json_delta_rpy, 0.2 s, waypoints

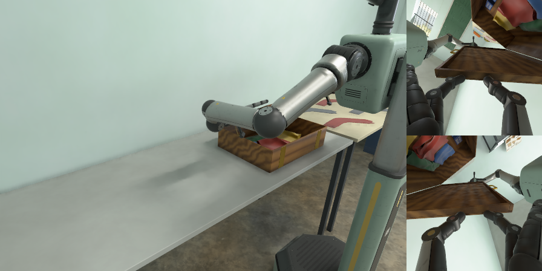R 409 -264 278, -1 100 0, -87 0 50, 34, tips 0 -26 145, 23 102 129, 0 26 147, -23 103 129. L 409 271 277, 1 -100 -1, 86 1 -51, 34, tips 0 27 146, 23 -103 129, 0 -25 146, -23 -102 130. Base. Camera -362 1212 684, 70 -59 -41, -64 -77 2

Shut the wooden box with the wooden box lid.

{"right": {"position": {"x": -13.7, "y": 4.0, "z": -23.4}, "rotation": {"roll": -0.7, "pitch": -5.3, "yaw": 0.5}, "grip": 0.26, "thumb": {"thumb_x": 0.0, "thumb_y": -1.9, "thumb_z": 1.1}, "index": {"index_x": 0.0, "index_y": 0.5, "index_z": -0.7}, "middle": {"middle_x": 0.0, "middle_y": -2.0, "middle_z": 0.0}, "ring": {"ring_x": 0.0, "ring_y": 0.1, "ring_z": -0.1}}, "left": {"position": {"x": -15.0, "y": -7.9, "z": -21.7}, "rotation": {"roll": 0.6, "pitch": -5.0, "yaw": -1.5}, "grip": 0.32, "thumb": {"thumb_x": 0.0, "thumb_y": -1.4, "thumb_z": 0.3}, "index": {"index_x": 0.0, "index_y": 0.4, "index_z": -0.2}, "middle": {"middle_x": 0.0, "middle_y": -7.0, "middle_z": 2.8}, "ring": {"ring_x": 0.0, "ring_y": -0.3, "ring_z": -0.3}}}
